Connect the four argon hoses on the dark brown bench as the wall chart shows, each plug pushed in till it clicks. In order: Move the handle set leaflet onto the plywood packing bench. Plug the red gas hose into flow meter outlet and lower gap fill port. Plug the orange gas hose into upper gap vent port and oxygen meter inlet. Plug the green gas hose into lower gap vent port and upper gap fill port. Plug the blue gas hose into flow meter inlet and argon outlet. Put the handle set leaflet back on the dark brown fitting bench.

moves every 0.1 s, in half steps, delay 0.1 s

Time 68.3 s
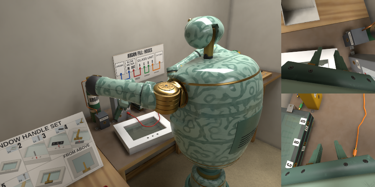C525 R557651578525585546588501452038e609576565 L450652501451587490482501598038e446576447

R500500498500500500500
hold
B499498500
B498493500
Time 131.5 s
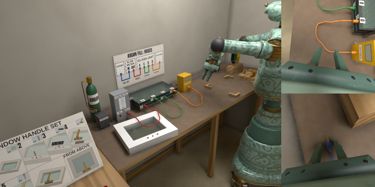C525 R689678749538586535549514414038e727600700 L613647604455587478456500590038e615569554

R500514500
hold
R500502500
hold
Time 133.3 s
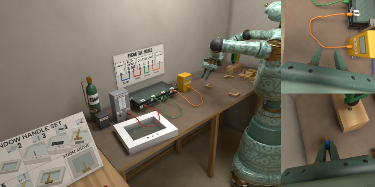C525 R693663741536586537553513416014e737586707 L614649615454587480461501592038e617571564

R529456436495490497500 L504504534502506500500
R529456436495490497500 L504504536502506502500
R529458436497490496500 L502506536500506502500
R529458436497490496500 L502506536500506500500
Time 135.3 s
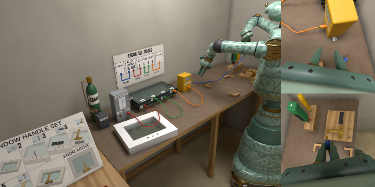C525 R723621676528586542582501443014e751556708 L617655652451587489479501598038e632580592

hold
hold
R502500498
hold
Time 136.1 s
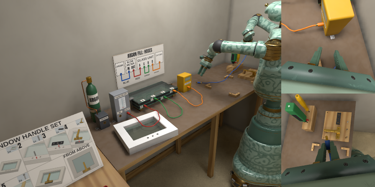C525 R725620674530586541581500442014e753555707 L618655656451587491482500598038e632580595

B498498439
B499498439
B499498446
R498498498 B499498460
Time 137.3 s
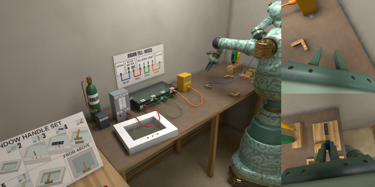C525 R750620675538586533565500424014e784555700 L641655683450587503506500600038e640580621

L511528484500516500500
L525558467500530500500
L531572458500538500500
L529566460500536500500
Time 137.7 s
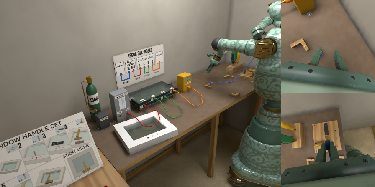C525 R750620676538587533565500424014e784555700 L643661680451587508516500599038e637582619

L520542474500524500500
L508516490
hold
hold
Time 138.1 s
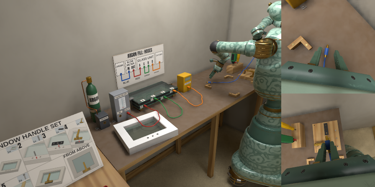C525 R749620675538586533565500424014e784555700 L647670675453587517533500594038e634586616

L500522498
L500544498500498500500
L500554498
L500548500
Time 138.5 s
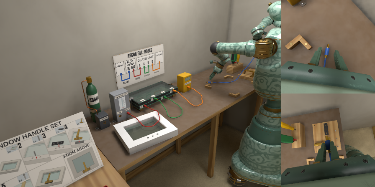C525 R749620675538586533565500424014e784555700 L647675674453587516533500594038e635589617

L502538500
L502526500
L500514498
hold
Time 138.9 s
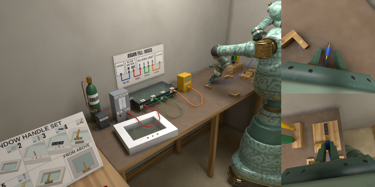C525 R749620675538586533565500424014e784555700 L647683674453587516532500595038e637595617

hold
L502498500500500500462
hold
hold
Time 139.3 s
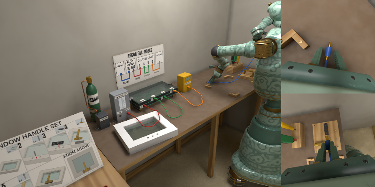C525 R749620675538586533565500424014e784555700 L647684674453587516532500595021e637596617

hold
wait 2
R474504505500486500500 L500480498
R447510508500470500500 L500462498
R433514510500462500500 L498454498
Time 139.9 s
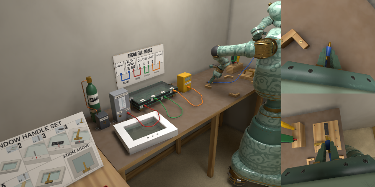C525 R748620676537586534568500426014e783555700 L648683674453587516533500595014e637595617

R433514510500462502500 L498456498e489474496
R435514510500462502500 L497454496500504502500e484472491
R435514510500462502500 L492454491500508502500
R433514510500462502500 L485456484500510500500
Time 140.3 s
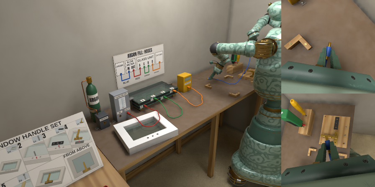C525 R734623678527586543585500447014e772554699 L647673674453587517533500594014e634588616

R432514508498462502500 L478458478498514500500
R432514508498462500500 L473460474498518500500
R434514508500464500500 L472460470500520500500
R434514508500464502500 L470460469500520500500
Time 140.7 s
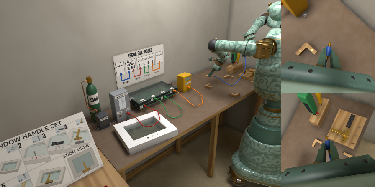C525 R720626680515587548596499472014e764554698 L643665670455586521543500590014e628581610

R432512508500462502500 L470460469500520500500
R434512508500462502500 L470460469500520500500
R434514508500462502500 L470460471500520500500
R434514508500462502500 L470460471500520500500
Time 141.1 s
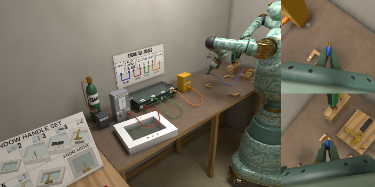C525 R705629682501587550600499499014e758556696 L636656664459586528556500583014e619573599

R432514506500464500500 L470460469498520500500
R434512506500464500500e482524501 L470460467498520502500
R434512506498462502500e486528502 L470460469500520502500
R434514506498462502500 L470460471500520500500
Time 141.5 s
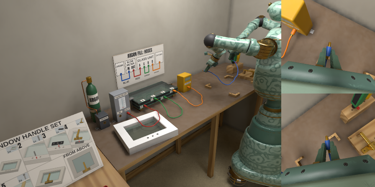C525 R691632684488587549597499525014e753559696 L630648657463587534568500574014e614567586

R434514506500462502500 L470460469500520500500
R434514506500464502500 L470458469500520500500
R440512505500466502500 L472462470500518500500
R462506503500478502500 L485476482498512500500
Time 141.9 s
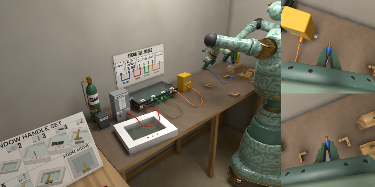C525 R677636685475587543587500550014e750564695 L624640651468586539578500563014e610563571

hold
L500498500
hold
hold
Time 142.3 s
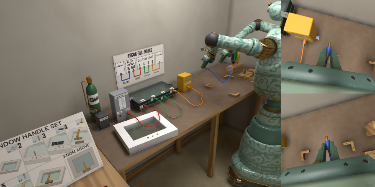C525 R672636686470586541581500558014e749565695 L622637649471587540581500558014e609562566

hold
hold
hold
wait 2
B500502500
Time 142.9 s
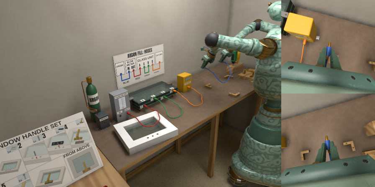C525 R672636686471586541581500558014e749565695 L622637649470587540581500559014e609562566

B500505500
R500500498 B499509500
B499512500
B499515500
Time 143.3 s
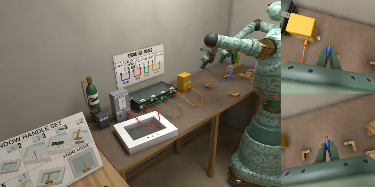C525 R670637684471586541581500558014e747565694 L620637648470587540581501559014e608562565

B499518500
B499521500
B499523500
B498526500
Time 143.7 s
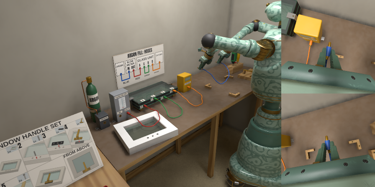C525 R664637679471586541581500558014e741565689 L614637643470587540581500559014e602562560

B498529500
B498533500
B498535500
L500500498 B498537499
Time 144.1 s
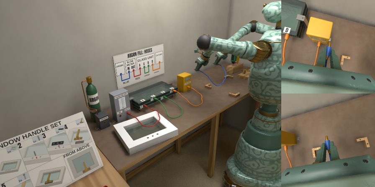C525 R655637671470586541581500558014e732565682 L604637634470587540581501559014e593562553

B497540499
B497542500
B497544500
B497546500
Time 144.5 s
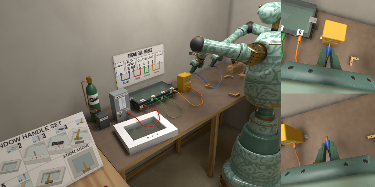C525 R642636660471586541581500558014e720565671 L591637624470587540581500558014e580562542

B497549500
B497551500
B497552500
B497553500
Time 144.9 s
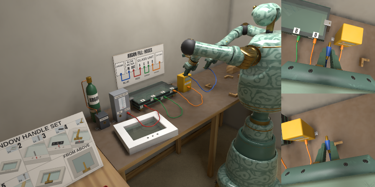C525 R626637647471586541581500558014e704565659 L575637611471587540581500558014e564562529

B497555500
B497556499
B496557499
B496558500
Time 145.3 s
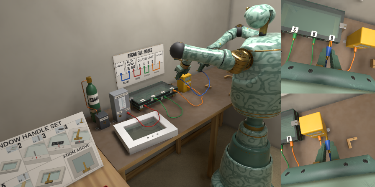C525 R608637633471586541581500558014e686565644 L557637596471587540581500558014e547562515

B496559500
B496559500
B496560500
B497560500
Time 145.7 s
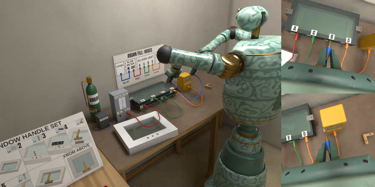C525 R589637617471586541581500558014e668565629 L538637581471587540581500558014e528562500

B497561500
B496560500
B496560500
B496559499
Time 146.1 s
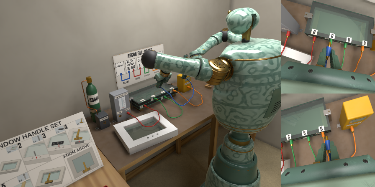C525 R569637601471586541581500558014e648565613 L518637565471587540581500558014e508562484

B496559499
B496558500
B497557500
B497556500
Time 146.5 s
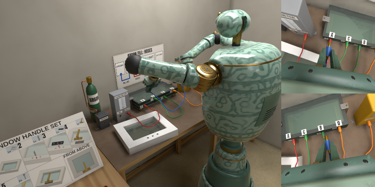C525 R550637586471586541582500558014e629565597 L499637549471587540581500558014e489562468

B497554500
B497553500
B497552500
B497550499
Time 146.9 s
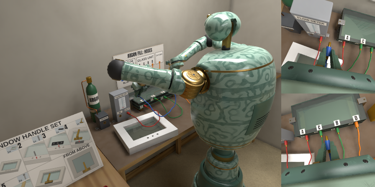C525 R533637572471586541582500558014e611565583 L482637535471587540581500558014e471562454

B497548500
B497546500
B497544500
B497542499
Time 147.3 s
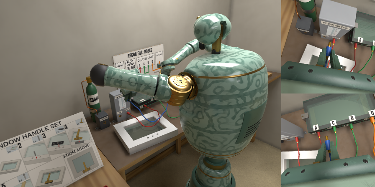C525 R517637559471586541582500558014e595565570 L466637523471587540581500558014e455562441

B497539500
B498537500
B498534500
B498532500
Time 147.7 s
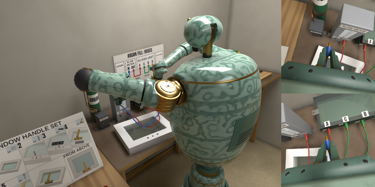C525 R505636549471586541582500558014e582565559 L454637513471587541581500558014e442562431

B498529500
B499526500
B499523500
B499520500
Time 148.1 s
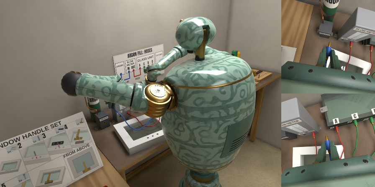C525 R495636542471586541582500558014e573565552 L444637505471587541581500558014e433562423

B499517500
B499514500
B499511500
B499508500
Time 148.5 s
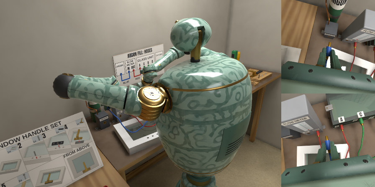C525 R490637537471586541582500558014e567565547 L439637501471587541581500558014e427562418

B499505500
hold
hold
hold
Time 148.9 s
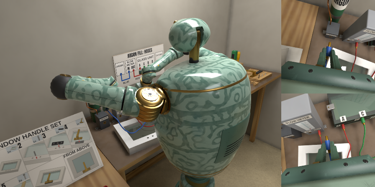C525 R489636536471586541582500558014e565565545 L438637500471587541581500558014e425562417

hold
hold
R489518498 L498534511
R479536496 L494570525
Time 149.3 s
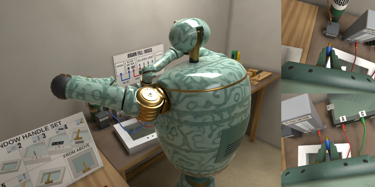C525 R489637536471586541582500558014e565565545 L438637500471587541581500558014e425562417

R471546497 L490590532
R469544497500498500500 L490590532
R473544495 L493588530502498500500
R474544492 L493584530
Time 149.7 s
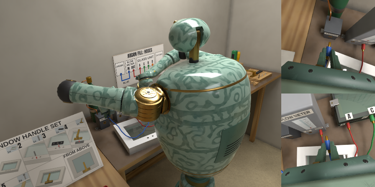C525 R483646536471587541581500558014e559571543 L436656506471587540581501558014e425571426

R473544495 L493578528
R473544497 L490570526
R473544495500498500500 L490554522
R475540494 L491540518
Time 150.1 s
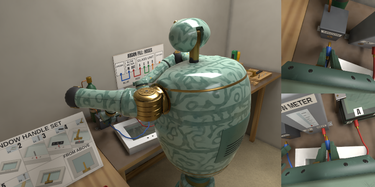C525 R477656535471587541581500558014e554578540 L434672512471587540581500559014e427582434

R483524497 L496520509
L498506502
hold
hold
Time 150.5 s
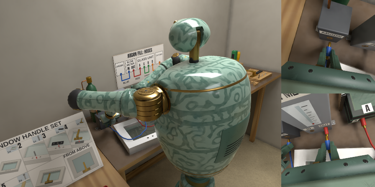C525 R474660535471587541581500559014e550583538 L433676514471587541581500559014e428586436

hold
hold
L496498501
L492494501
L491494504
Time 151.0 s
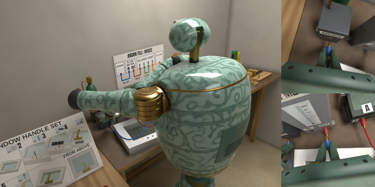C525 R474660534471587541581500559014e550583538 L433675514470587540581500559014e428586436

L491498506
L494500509
L494498509
L496498509
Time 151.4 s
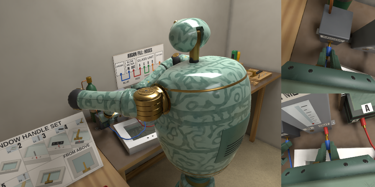C525 R474660535471587541581500559014e550583538 L431675516471587540581500559014e428586437

L496498509
L493498507
L492498510
L490498512
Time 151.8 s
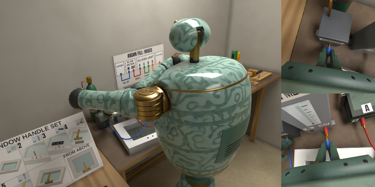C525 R474660534471586541581500559014e550583538 L430675517471587540581500559014e429586438

L488498514
L500500500500500500500
hold
hold
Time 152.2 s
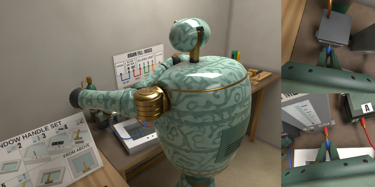C525 R474660535471587541581500559014e550583538 L429675518471587540581500559014e429586438

L504500497500500500500
hold
hold
L499500504
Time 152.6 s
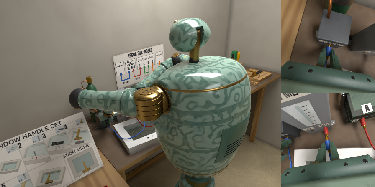C525 R474660535471587541581500559014e550583538 L429675518470587540581500559014e429586438

L494498509
L489498516
L484498521502500502500
L480498526
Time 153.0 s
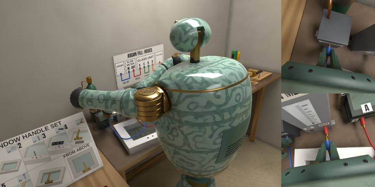C525 R474660534471586541581500559014e550583538 L429675518472588539581500559014e429586439

L478498526
hold
L480496526
hold
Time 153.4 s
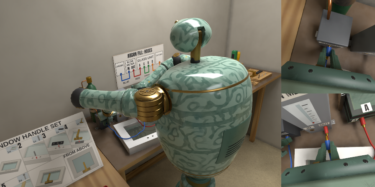C525 R474660534470586541581500559014e550583538 L429675518472588538581500559014e430586440

hold
hold
hold
hold
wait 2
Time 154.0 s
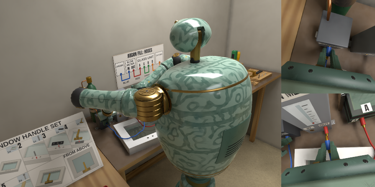C525 R474660534471586541581500559014e550583538 L429675519472588538581500559014e430586440

L490496514
L497496505
L498496502
L499496504504502501516
L499496504
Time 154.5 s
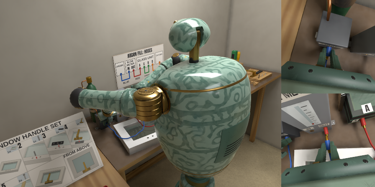C525 R474660535471587541581500559014e550583538 L429675519471587539581500559014e429586439

hold
hold
L502494498
L507472493
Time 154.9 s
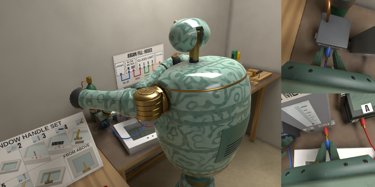C525 R474660535471587541581500559014e550583538 L428675519471587541581500558030e429586439

L508446486
L507432482
L501428484
L493426483
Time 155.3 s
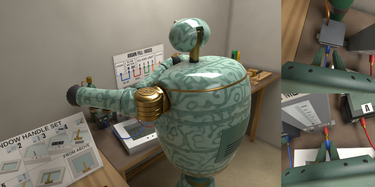C525 R474660535471587541581500559014e550583538 L429666517471587541581499558030e427580435

R496500499 L489426482
R472512493 L483434471
R446524483 L476444460
R431530480 L471452454
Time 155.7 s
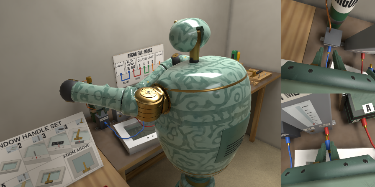C525 R472661534471587540581500559014e549584537 L427651513471587541581500558030e425571428

R432530482 L471454454
R446530492 L473452454
R461530499 L473450454
R477530506 L473452454
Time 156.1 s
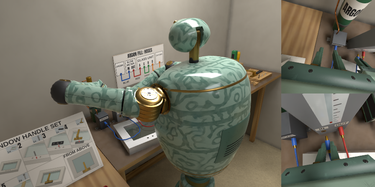C525 R458668531471587540581499559014e539592526 L421641503471587541581499558030e424567415

R485528509 L476456458e500498441
R493518507 L485472472e500504465
R498506502500500500500 Le499504486
L500498500
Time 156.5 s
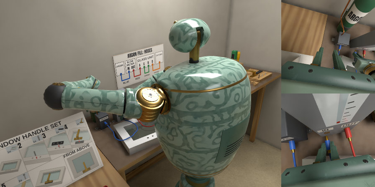C525 R454673533471587541581500559014e536598521 L417633495471587541581499558030e424566403

hold
hold
hold
hold
